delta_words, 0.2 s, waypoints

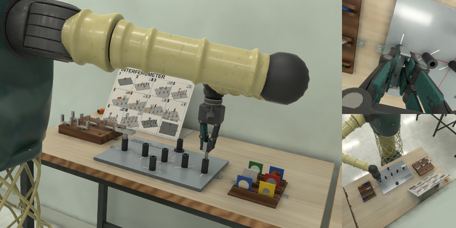R 175 477 1304, 0 100 0, -90 0 44, 14. Base. Camera 590, 2 28 96, 100 -9 0

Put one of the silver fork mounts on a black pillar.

R left 1 down 8 near 1 close 14 B500500500
